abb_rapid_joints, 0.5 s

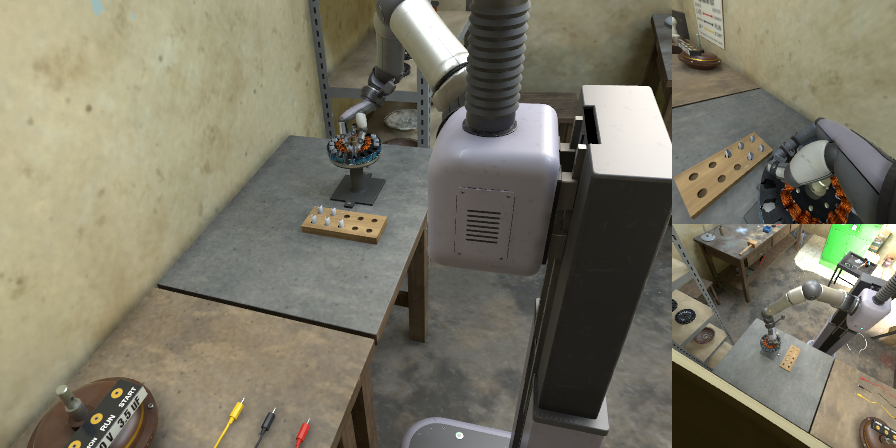R joints 133 37 -46 86 -118 75 82, 380 -417 969, -13 53 -84, 97 24 -1, 1, tips 13 29 104, 13 47 105, 6 38 53, -9 36 47. Torso joints 817. Base. Camera 27 625 1586, 30 -73 -61, -95 -30 -11
MoveAbsJ [133.0,37.2,-45.9,85.8,-117.7,74.6,81.8], vmax, fine, tool0;
g_MoveTo 0.9;
Set_thumb [12.8,29.3,104.1];
Set_index [13.5,47.4,105.0];
Set_middle [5.6,38.1,52.9];
Set_ring [-8.8,35.8,46.9];
Set_torso [816.7];
Set_base [0.0,0.0,0.0];

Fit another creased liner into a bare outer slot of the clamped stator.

MoveAbsJ [133.2,38.1,-45.1,85.5,-118.5,73.7,82.1], vmax, fine, tool0;
g_MoveTo 0.0;
Set_thumb [13.7,37.7,101.5];
Set_index [14.6,40.4,102.6];
Set_middle [5.5,38.1,52.8];
Set_ring [-8.8,35.4,47.7];
Set_base [0.1,0.0,0.0];
